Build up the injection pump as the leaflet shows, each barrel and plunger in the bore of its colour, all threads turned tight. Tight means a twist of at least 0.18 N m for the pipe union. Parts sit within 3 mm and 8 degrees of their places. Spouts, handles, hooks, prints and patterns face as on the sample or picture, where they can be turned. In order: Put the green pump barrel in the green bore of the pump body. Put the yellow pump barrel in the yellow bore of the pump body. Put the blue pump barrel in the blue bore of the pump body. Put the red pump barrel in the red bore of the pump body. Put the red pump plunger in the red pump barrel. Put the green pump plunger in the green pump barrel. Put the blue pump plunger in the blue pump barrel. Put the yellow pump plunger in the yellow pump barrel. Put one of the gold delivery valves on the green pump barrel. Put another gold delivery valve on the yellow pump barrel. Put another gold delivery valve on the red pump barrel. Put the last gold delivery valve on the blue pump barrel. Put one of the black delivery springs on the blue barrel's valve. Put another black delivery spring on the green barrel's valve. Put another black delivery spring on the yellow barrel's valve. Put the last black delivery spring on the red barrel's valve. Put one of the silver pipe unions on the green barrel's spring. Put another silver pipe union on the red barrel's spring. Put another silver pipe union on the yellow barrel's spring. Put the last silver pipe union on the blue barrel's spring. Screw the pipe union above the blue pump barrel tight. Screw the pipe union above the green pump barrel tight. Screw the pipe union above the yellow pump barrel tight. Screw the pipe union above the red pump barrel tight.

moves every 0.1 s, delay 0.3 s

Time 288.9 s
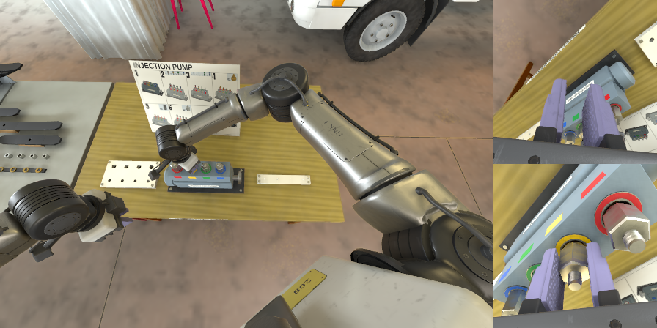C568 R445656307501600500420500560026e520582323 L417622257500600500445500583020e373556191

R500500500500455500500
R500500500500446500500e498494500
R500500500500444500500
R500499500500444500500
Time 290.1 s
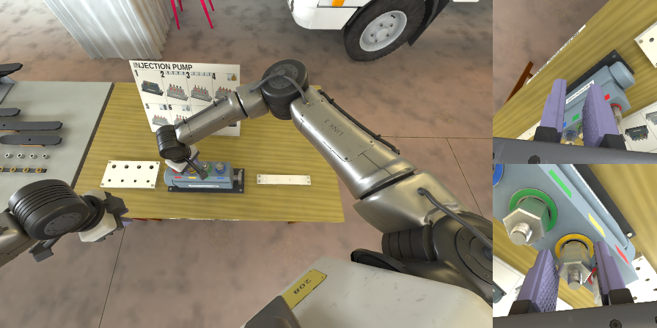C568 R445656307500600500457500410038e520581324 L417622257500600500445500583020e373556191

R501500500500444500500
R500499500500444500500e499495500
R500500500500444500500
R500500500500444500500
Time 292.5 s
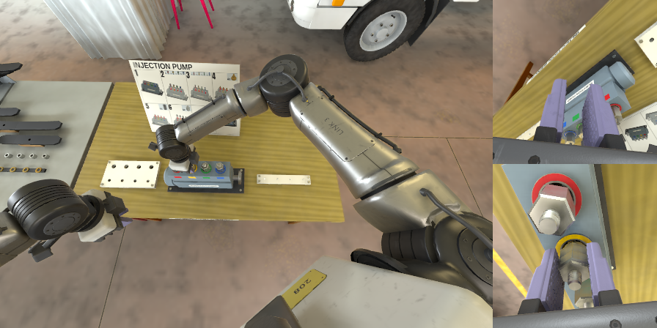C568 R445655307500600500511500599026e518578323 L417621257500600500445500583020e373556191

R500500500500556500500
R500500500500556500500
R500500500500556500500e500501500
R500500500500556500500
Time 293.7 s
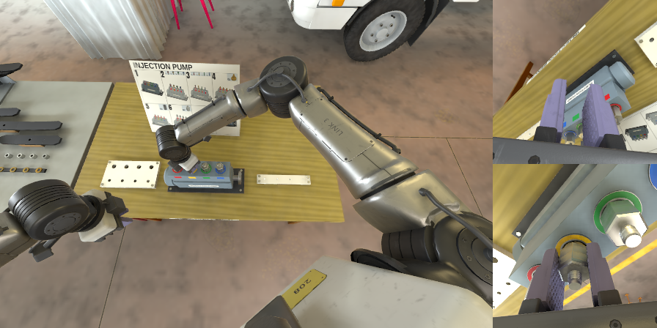C568 R445656307501600500572500431026e518578323 L417622257500600500445500583020e373556191

R500500500500556501500e502501501
R500500500500556501500
R500500500500556501500
R500500500500556501500e503502501
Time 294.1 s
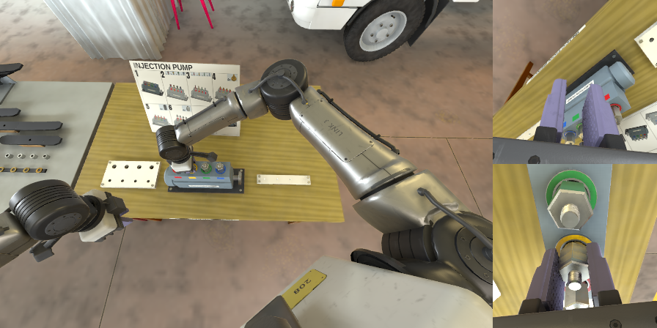C568 R445656307501600500501500400026e519580323 L417622257500600500445500583020e373556191

R500500500500556501500
R500500500500556500500e501501500
R500500500500556500500
R500500500500556501500
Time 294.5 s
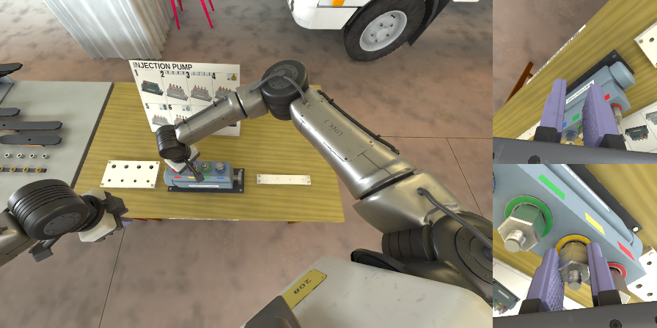C568 R445656307501600500430500429026e519581324 L417622257500600500445500583020e373556191

R500500500500556500500e503501501
R500500500500557500500
R500500500500553500500
R500500500500534500500
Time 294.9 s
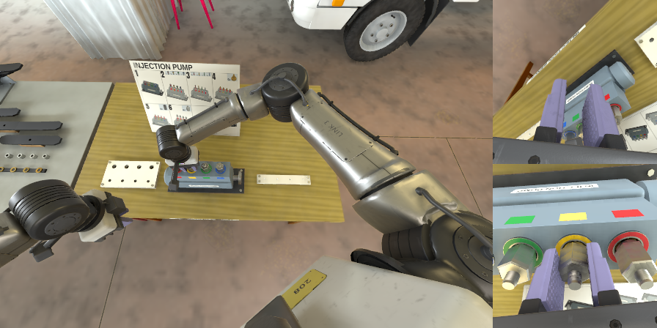C568 R445656307500600500400500500026e520582323 L417622257500600500445500583020e373556191

R500500500500514500500
hold
hold
R500500500500499500512
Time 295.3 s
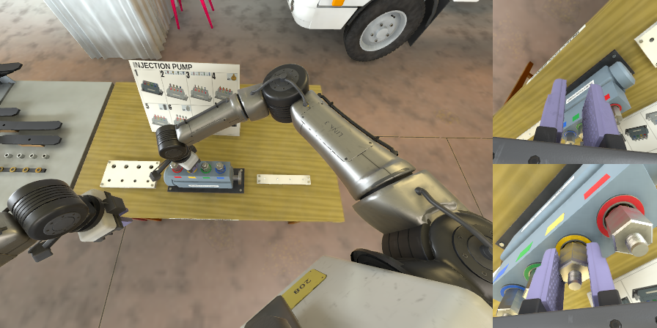C568 R445656307500600500417500557026e520583324 L417621257500600500445500583020e373555191

R500500500500498500500
R500500500500495500500
R500500500500489500500
R500500500500472500500e499495500
R500500500500455500500
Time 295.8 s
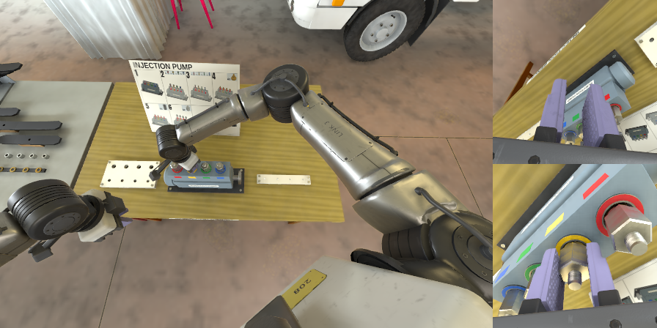C568 R445656307500600500418500557026e520583324 L417621257500600500445500583020e373555191

R500500500501446500500
R500500500500444500500e499496500
R500500500500444500500
R500499501500444500500
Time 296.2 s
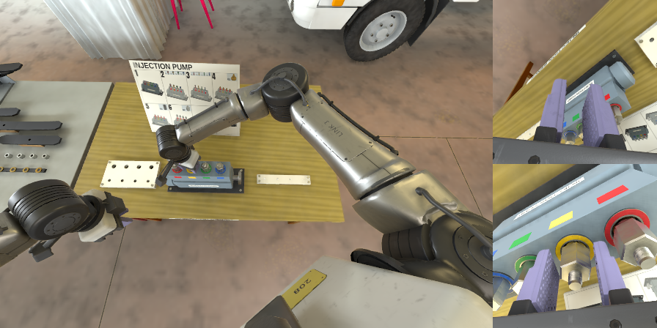C568 R445656307500600500403500523038e520582323 L417622257500600500445500583020e373556191

R500500500500444500500e499496500
R500500500500444500500
R500500500500444500500
R500500500500444500500e499497500
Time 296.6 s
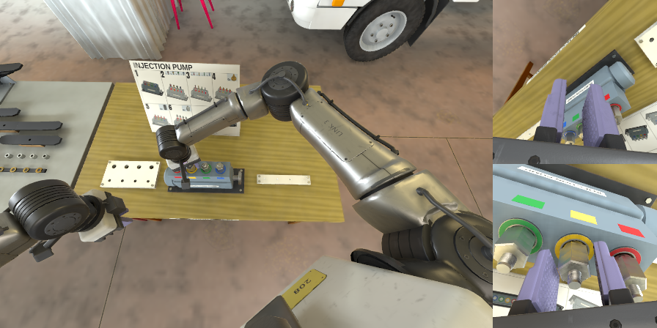C568 R445656307500600500415500447038e520581323 L417622257500600500445500583020e373556191

R501500500500444500500
R500500500500444500500
R500500500500444500500e499497500
R500500500500444500500
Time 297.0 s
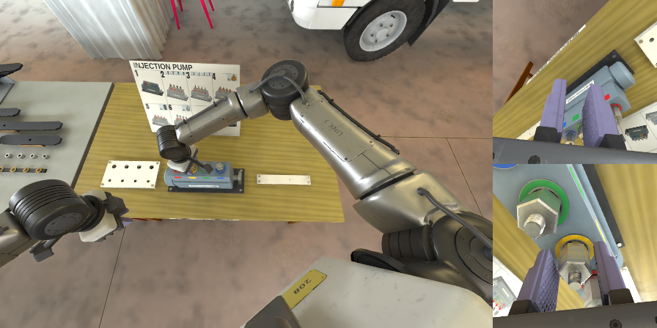C568 R445656307500600500478500403038e519580324 L417622257500600500445500583020e373556191

R500500500500444500500
R500500500500444500500e500497500
R500500500500444500500
R500500500501444500500
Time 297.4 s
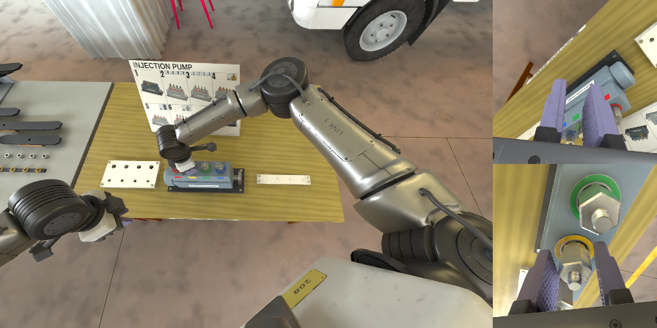C568 R445656307500600500554500416038e519579323 L417622257500600500445500583020e373556191

R500500500500444500500e500498500
R500500500500444500500
R500500501500444500500
R500500500500444500500e500498500
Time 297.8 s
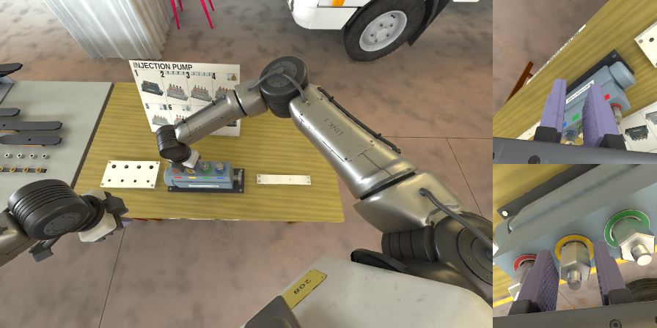C568 R445656307500600500598500479038e519579323 L417622257500600500445500583020e373556191

R500500500500444500500
R499500500500444501500
R500500500500444500500e500498500
R500500500500447500500
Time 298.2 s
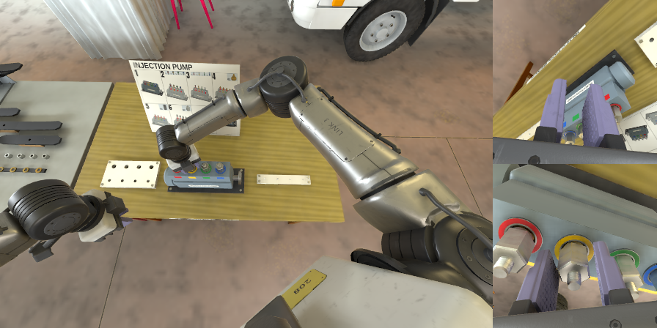C568 R445656307501600500583500555038e518578323 L417622257500600500445500583020e373556191

R500500500500466500500
R500500500500486500500
hold
hold
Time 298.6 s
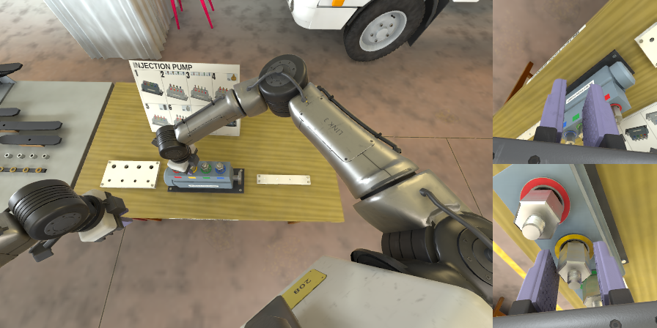C568 R445656307500600500520500598038e518578323 L417622257500600500445500583020e373556191

R500500500500499500462
R500500500500498501500
R500500500500501501500
R500500500500509500500
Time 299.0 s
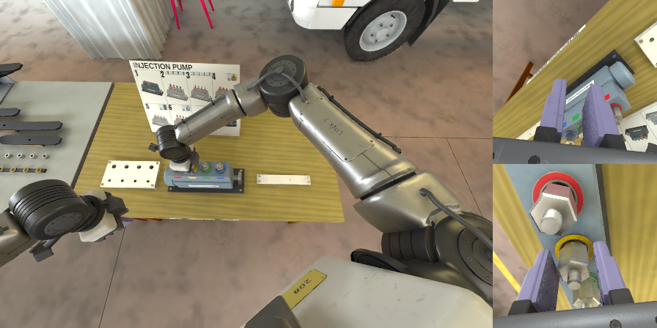C568 R445656307500600500508500600038e518578323 L417622257500600500445500583020e373556191

R500500500500528500500e499498500
R499500499500545500500
R499500500499554500500
R499500500499556500500e501501500
